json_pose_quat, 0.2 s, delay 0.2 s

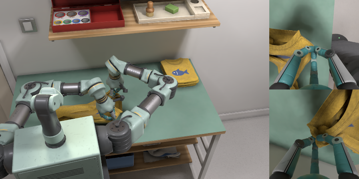R 519 -296 899, 20 -2 -98, 9 100 0, 0, tips 0 -2 147, 12 9 142, -4 7 148. L 341 -245 898, -3 -29 -96, -91 -39 14, 0, tips 0 5 148, 4 -4 148, -10 -7 147. Base. Camera -563 -117 1993, 69 -19 -70, -25 -97 1
{"right": {"position": [0.519, -0.296, 0.899], "rotation": [0.100, 0.045, 0.994, -0.005], "gripper": 0.000, "thumb": [0.000, -0.002, 0.147], "index": [0.012, 0.009, 0.142], "middle": [-0.004, 0.007, 0.148]}, "left": {"position": [0.341, -0.245, 0.898], "rotation": [0.130, 0.832, -0.535, 0.068], "gripper": 0.000, "thumb": [0.000, 0.005, 0.148], "index": [0.004, -0.004, 0.148], "middle": [-0.010, -0.007, 0.147]}, "base": [0.000, 0.000, 0.000]}

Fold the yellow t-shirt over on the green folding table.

{"right": {"position": [0.516, -0.285, 0.931], "rotation": [0.126, 0.044, 0.991, -0.007], "gripper": 0.028, "thumb": [0.000, 0.025, 0.128], "index": [-0.008, -0.004, 0.128], "middle": [0.027, -0.016, 0.118]}, "left": {"position": [0.337, -0.240, 0.931], "rotation": [0.148, 0.829, -0.533, 0.078], "gripper": 0.038, "thumb": [0.000, -0.024, 0.127], "index": [-0.027, 0.016, 0.117], "middle": [0.022, 0.013, 0.120]}}
